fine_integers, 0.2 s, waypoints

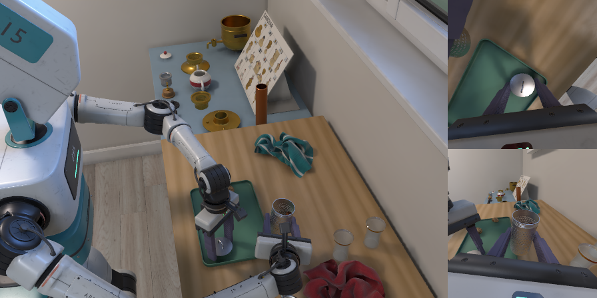R 631 -80 105, 20 91 -36, 96 -26 -13, 57. L 469 -64 19, 0 0 -100, -73 -69 0, 65. Base. Camera 386 -878 1053, 10 76 -64, 98 -17 -4
63050,-7977,10535,-17283,-11965,-10535,5715,46861,-6436,1854,28846,-12433,37,6485,0,0,0

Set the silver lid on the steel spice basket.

63042,-7974,10565,-17280,-11965,-10536,4878,46862,-6437,1851,28852,-12427,58,5578,-11,1,0
